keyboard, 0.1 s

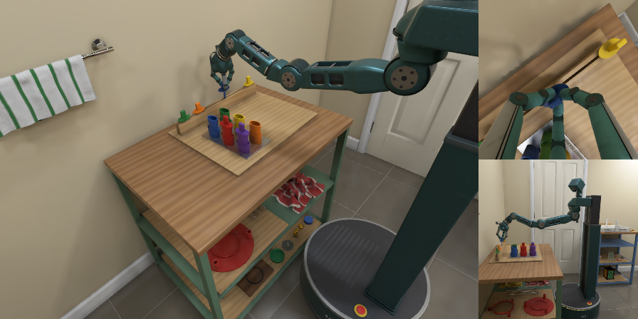R -101 541 1164, 0 95 31, 94 11 -33, 11, tips 0 -15 152, 10 6 151, -12 7 151. Base. Camera 679, -4 65 76, 100 6 0

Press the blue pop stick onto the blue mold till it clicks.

> a2 r7 s8 q4 x11
